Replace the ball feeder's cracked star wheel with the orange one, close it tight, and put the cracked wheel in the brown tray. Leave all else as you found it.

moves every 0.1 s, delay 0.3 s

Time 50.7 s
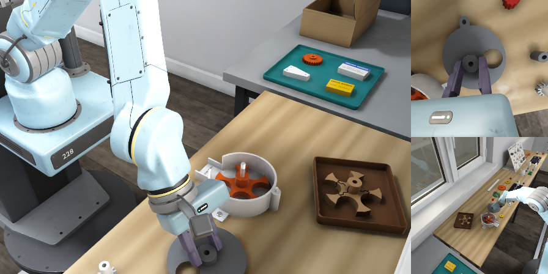C540 R497626327533586461424500435029e462533410

R519480542500492500500
R521491546501491500500
R523498548501490500500
R521501545500491500500
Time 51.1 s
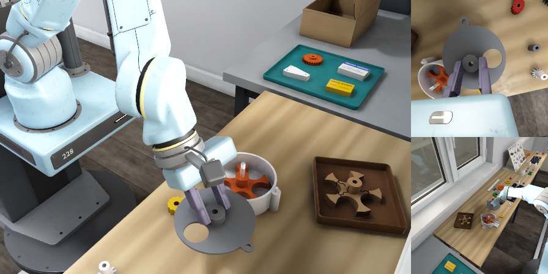C540 R501610336535586463428500431029e459525422

R517504536500493500500
R511505524500495500500
R505504511
hold
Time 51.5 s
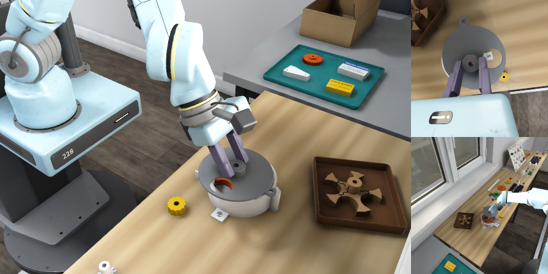C540 R511608356540586468438500422029e456520433

hold
hold
R500501499
R500503499
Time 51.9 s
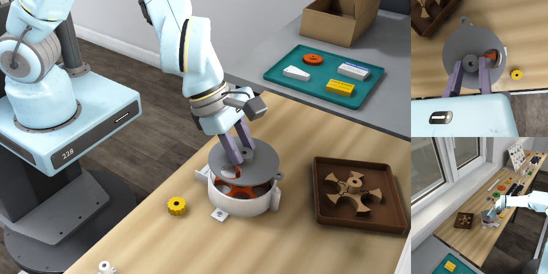C540 R514610362541586470441500419029e456520436

R500505500
R500507500
R500509500
R500511500
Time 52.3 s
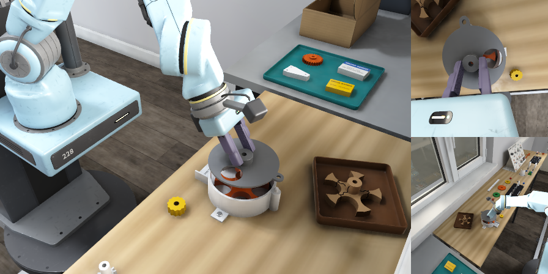C540 R514611362541586470441500419029e456520435

R500511500
R500511500
R500508500500499500500
R500505500
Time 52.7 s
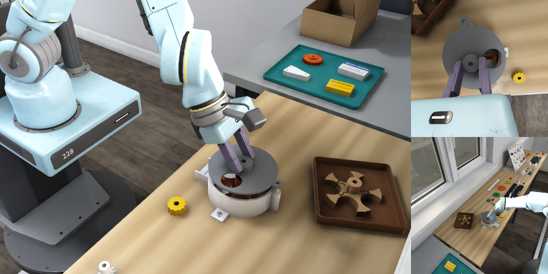C540 R514614362541586470441500419029e458521433

R500503500
hold
hold
R500501500500500500510
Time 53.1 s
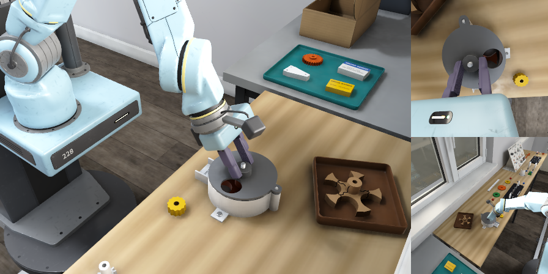C540 R514618362541586471442500418029e458522431

hold
hold
hold
R500499499
R499498498
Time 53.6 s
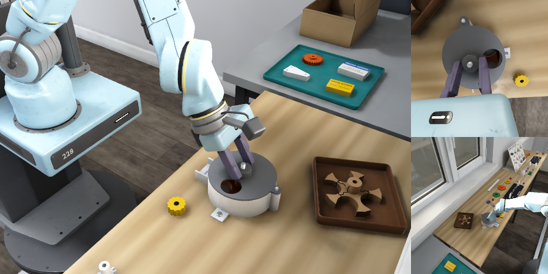C540 R514618362541586471442500418036e458522431

R498490497
R499479498
R498477501501490502500
R494485502502473505500
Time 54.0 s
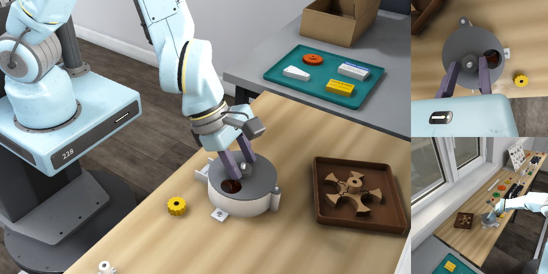C540 R513618362541586471442500418039e458522431

R489493500503460507500
R488496500502452509500
R486498501500448510503
R485500500499447510503
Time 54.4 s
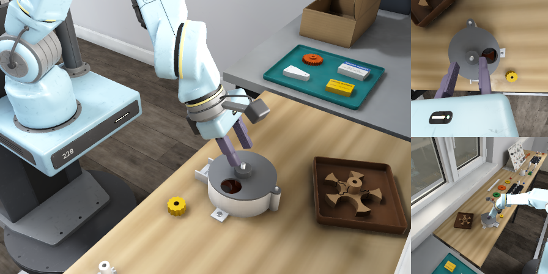C540 R512610362543588480458499409039e454519430

R484501499497446509500
R484501498495447508500
R484502498493447508500
R485503497492447506500
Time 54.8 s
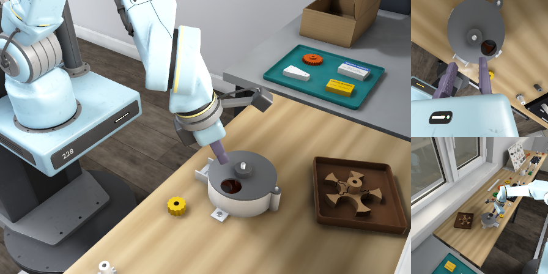C540 R507609362535593507522499402042e450521417

R485505496491447505500
R485507495490447503500
R486512495490448501500
R487522495491448498500
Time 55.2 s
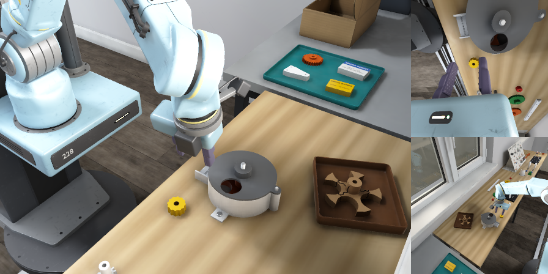C540 R499610361510598518590499456042e449523411

R490528496492455497500
R494527497495472498500
R497521499498488499500
R499512500
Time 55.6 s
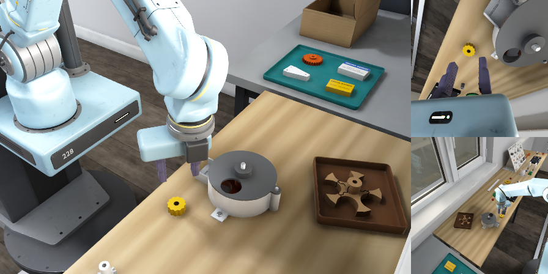C540 R494614359499600507597500525042e446522409

R500503501499500500500
hold
R500500500
R499502499
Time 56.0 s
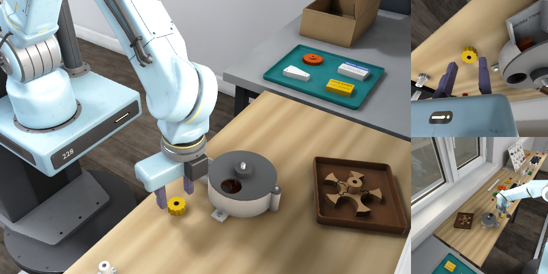C540 R491625358500600501581500558042e446524406

R499507499
R499511499500500500497
R500513499
R499511499
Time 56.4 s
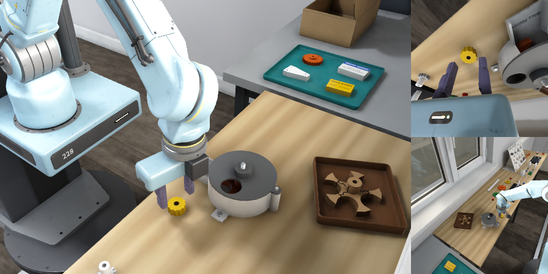C540 R491625359500600500581500558042e446524406

R498508499
R498504499
R499501499
hold
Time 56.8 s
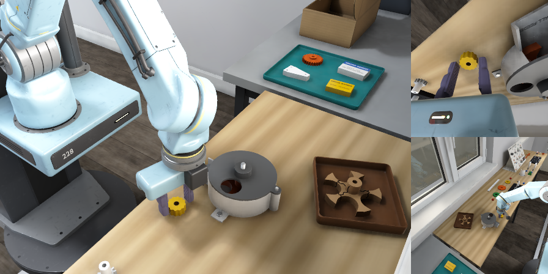C540 R491630358500600500581500558039e448526404

R500500500500500500483
hold
hold
hold
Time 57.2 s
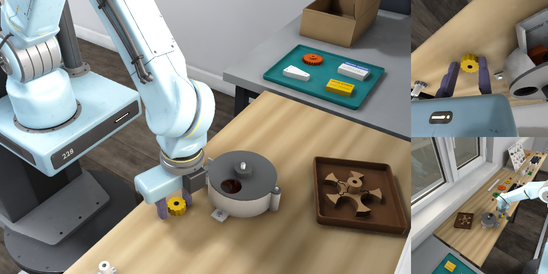C540 R490631358500600500581500558039e448526404

hold
hold
hold
hold
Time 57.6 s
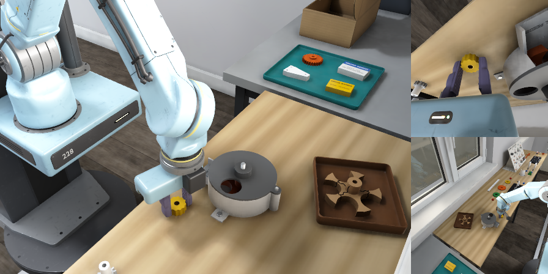C540 R490631358500600500581500558030e448526404

R500495500
R501488500500497500500
R504477501500484500500
R507470502500468500500
R510472502500456500500
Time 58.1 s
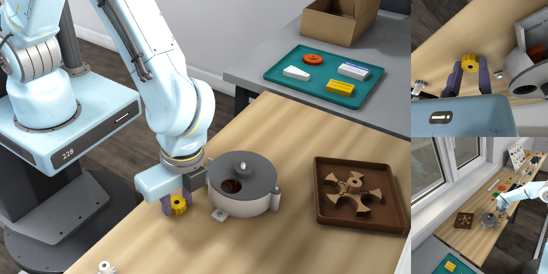C540 R490629358500600500581500559030e448526404

R512481503500450500500
R513488503500447500500
R512491503500447500500
R512493503500447500500
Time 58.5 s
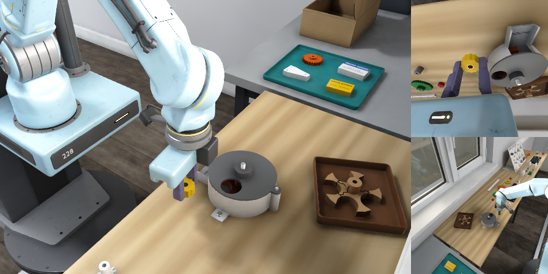C540 R494618359500600500541500591030e443522405

R512494503500446500500
R513496503500446500500
R513497503500447501500
R512497503500447500500
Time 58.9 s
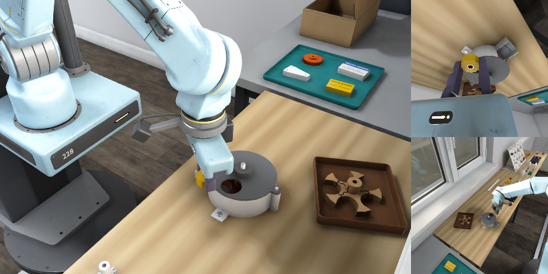C540 R499615360500600500472500596030e440523401

R512497503501446500500
R512498503501447500500
R513499503500446500500
R512500503500447500500
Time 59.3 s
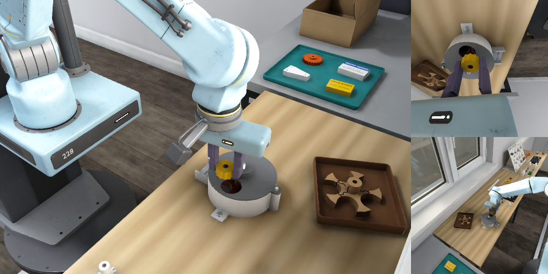C540 R504613361500600500410500544030e439526397

R512499503500450500500
R509499502500461500500
R506500501500473500500
R503501501500486500500
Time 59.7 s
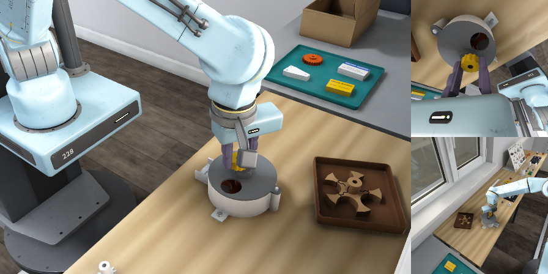C540 R510612363500600500410500457030e440529391

R502500501
hold
hold
R500502500
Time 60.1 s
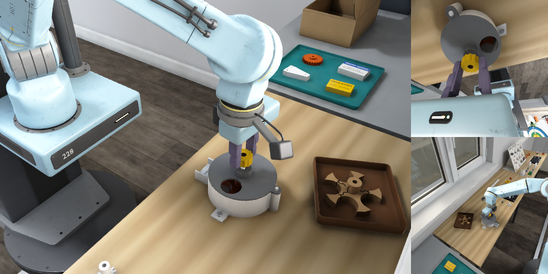C540 R513612363500600500430500429030e440532389

R500503500
R500505500
R500507500500499500500
R500507500
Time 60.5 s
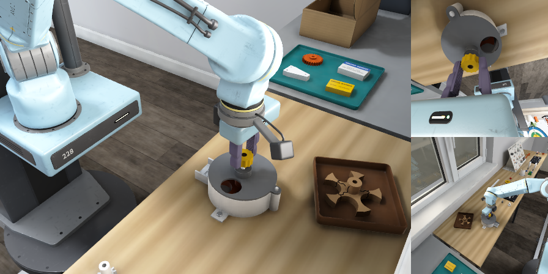C540 R513612363500600500430500429030e441532389

R500505500
hold
hold
R498501501500517500500
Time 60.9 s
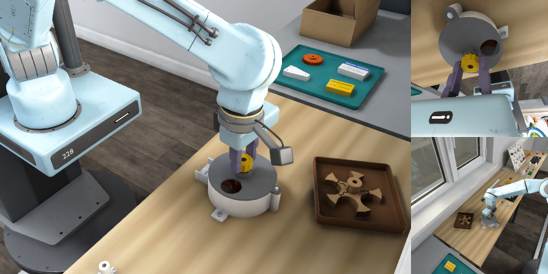C540 R513615363500600500431500428030e441533388

R497501503500535500500e501495506
R496501505500546500500
R497501506500550500500
R498501506500552500500
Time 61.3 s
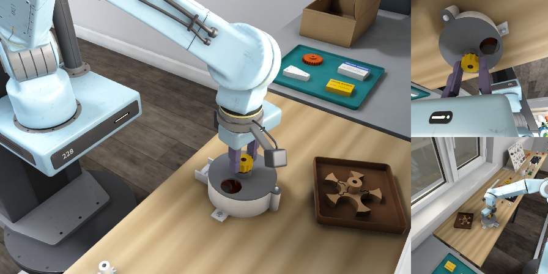C540 R512615364500600500419500442030e441532389

R500501506500553500500
R501501506500552500500
R502501506500553500500
R503500505500553500500
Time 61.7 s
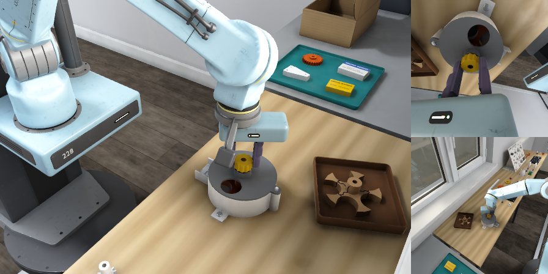C540 R512615366500600500401500513030e443529394

R504500504500554500500
R505500503500555500500
R505500502500555500500
R506501501499556500500
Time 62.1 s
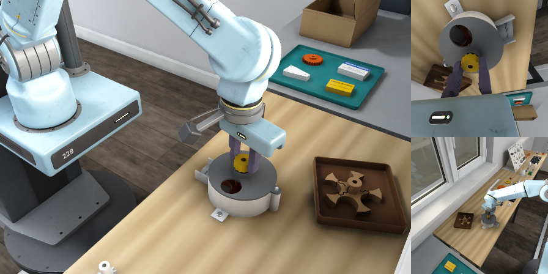C540 R513615369500600500433500574030e447527400

R506500499500556500500
R505500498500555500500
R505500496500557500500
R504500495500558500500
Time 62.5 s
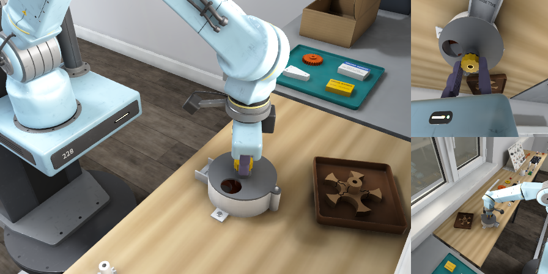C540 R516615369500600500520500598030e452527406

R503500494500557500500
R501500493500559500500
R500500493500558500500
R498500493500558500500
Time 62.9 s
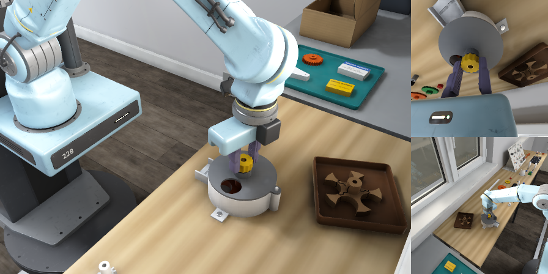C540 R519615368500600500581500558030e458529411

R497500493500558500500
R496500494500558500500
R494500495500558500500
R494500496500557500500
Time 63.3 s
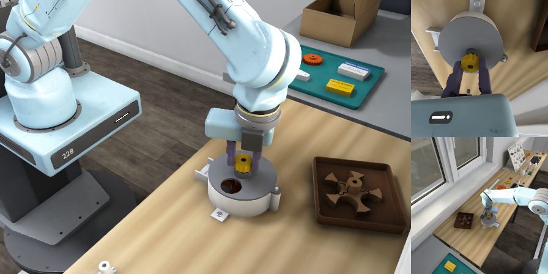C540 R519615364500600500593500464030e463531416

R493501497500557500500
R492501499500558500500
R492501500500559500500
R492501502500558500500
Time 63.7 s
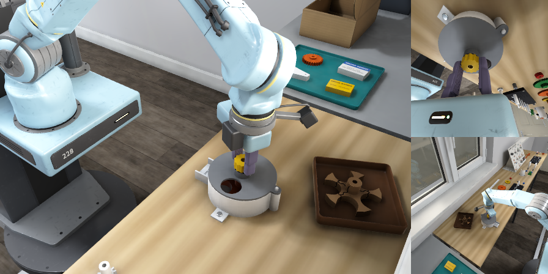C540 R517615362500600500532500405030e468533421

R493501503500558500500
R494501504500554500500
R496501504500543500500
R497501503501529500510
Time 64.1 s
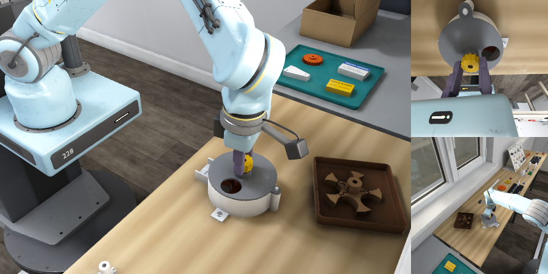C540 R513615363500600500447500415030e472536428

R497500500501515500500
R496500498500504500500
hold
hold
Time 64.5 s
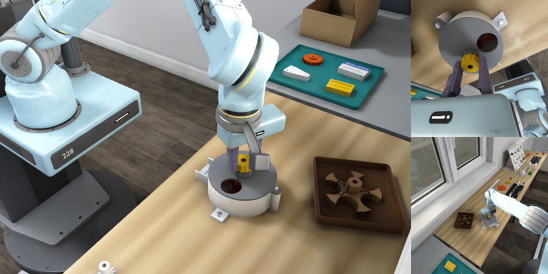C540 R512615364500600500409500457032e477539434

R500500500
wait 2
R502500498500484500500
R503500496500466500500
R505499494500455500500
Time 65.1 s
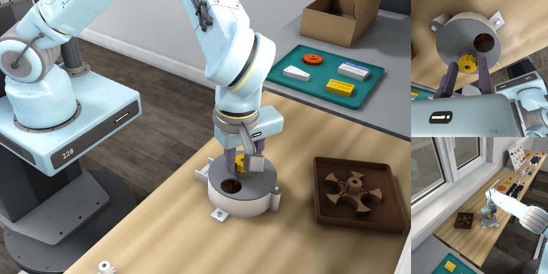C540 R511615364500600500409500458040e477539434

R507499495500448500500
R508500496500445500500
R509500498500445500500
R509499499500446500500
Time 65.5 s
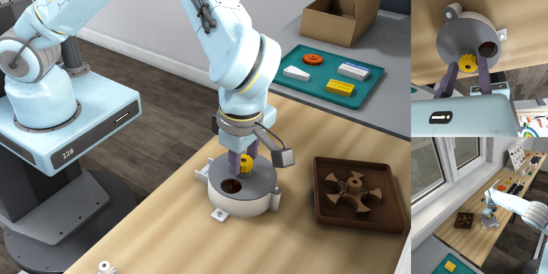C540 R513615362500600500443500418040e474537430

R509500501500446500500
R508500503500446500500
R507500505500445500500
R506500507500445500500
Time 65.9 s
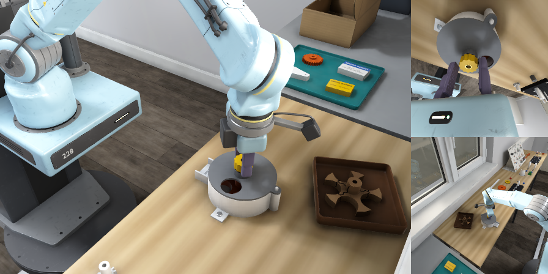C540 R517615361500600500523500403040e469535422

R505500508501446500500
R503500509501445500500
R501500509500445500500
R500500509500445500500
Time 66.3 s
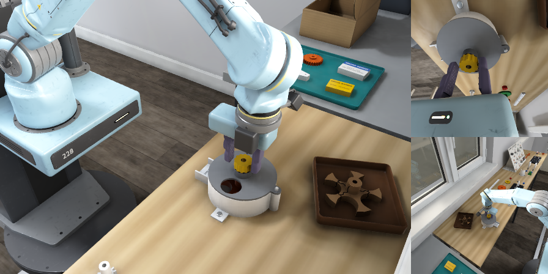C540 R519615363500600500582500443040e466533417

R498500508500445500500
R495500508500445500500
R494500507500445500500
R493500506500445500500
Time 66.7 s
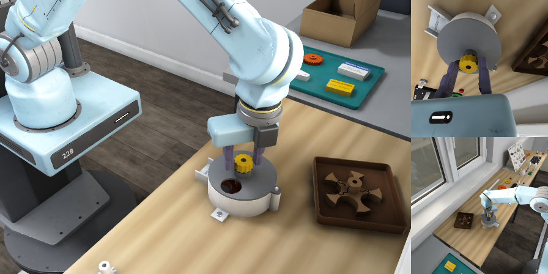C540 R520615367500600500594500534040e461531413

R492500504500446500500
R491500502500445500500
R491500500500445500500
R491500499500445500500
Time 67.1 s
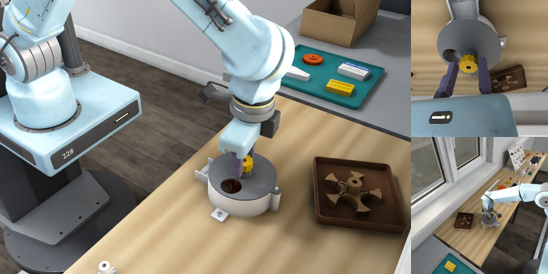C540 R518615370500600500548500588040e455528409

R491500497500445500500
R492500495500447500500
R494500493500447500500
R495500492500447500500
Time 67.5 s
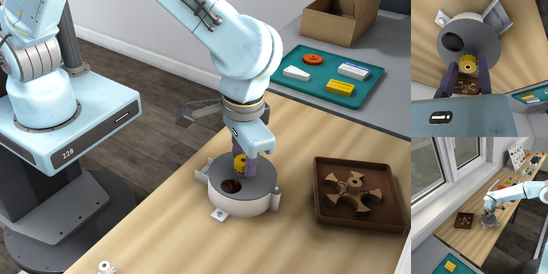C540 R514615370500600500466500594040e449526404

R497500492500448500500
R499500492500449500500
R501500492500449501500
R501500493500458501500e494509484
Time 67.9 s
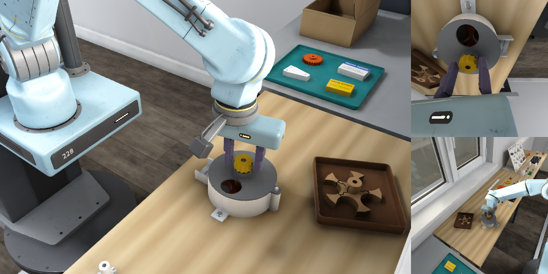C540 R511615367500600500405500531040e444527398

R501501495501471500481e495507488
R502500497501484500500e499504494
R504500501500494500500
hold
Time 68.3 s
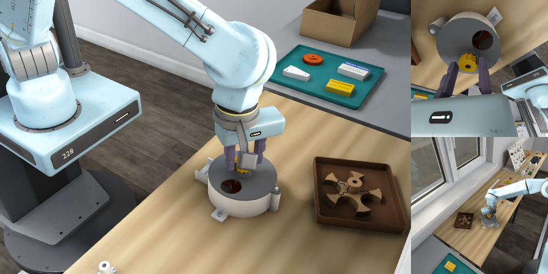C540 R511615364500600500407500464040e441530391

hold
R498500503500518500500
R498500505500536500500
R498500506500546500500
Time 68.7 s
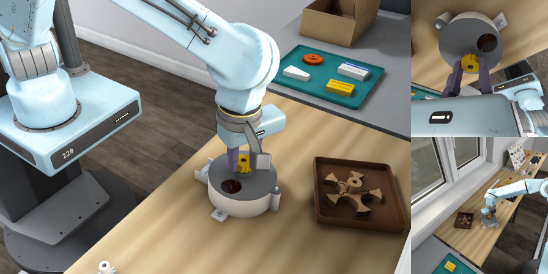C540 R512615364500600500411500455030e441532390

R499500507500550500500
R500500507500553500500
R502500507500554500500
R503500506500555500500
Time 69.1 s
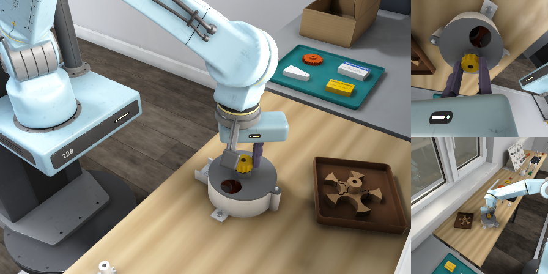C540 R512615366500600500400500497030e443530393

R504500505499554500500
R505500504499555500500
R506500503500556500500
R506500501499556500500
